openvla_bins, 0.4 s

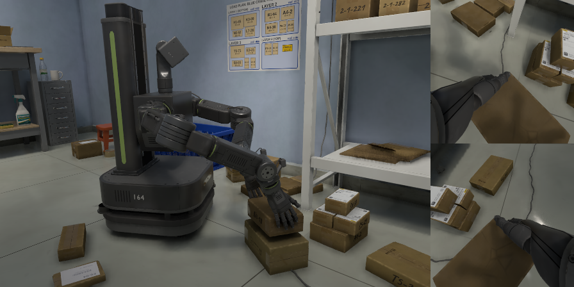R 224 221 1104, 7 47 88, 55 72 -43, 24, tips 57 73 73, 26 106 94, 5 114 100, -17 107 95, -38 90 82. L 196 202 1190, 50 75 -44, -10 -45 -89, 23, tips 58 -74 73, 27 -106 94, 5 -113 99, -17 -106 95, -38 -91 82. Base. Camera 673, -3 -97 -22

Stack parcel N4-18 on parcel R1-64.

128 139 130 128 128 128 28 128 128 128 129 127 128 128 128 128 129 128 128 128 128 128 128 139 130 128 128 128 26 128 128 128 128 128 128 128 128 128 128 128 128 128 128 128 128 128 128
